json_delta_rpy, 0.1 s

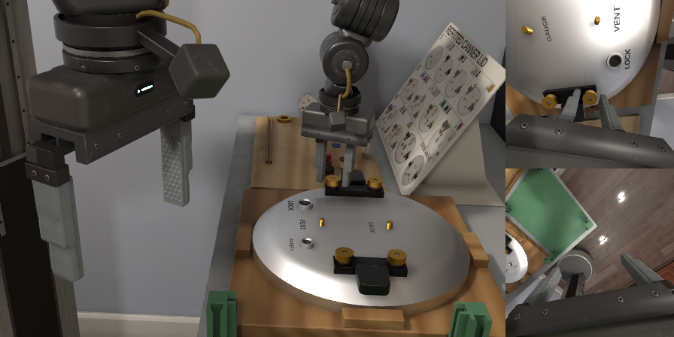R 502 -329 335, 0 0 -100, 0 -100 0, 110. L 428 266 105, 0 0 -100, -99 -13 0, 35. Base. Camera 777 -625 567, -45 78 -43, 86 50 2

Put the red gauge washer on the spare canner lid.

{"left": {"position": {"x": -0.9, "y": 0.9, "z": 6.4}, "rotation": {"roll": 0.0, "pitch": 0.0, "yaw": 1.1}}}
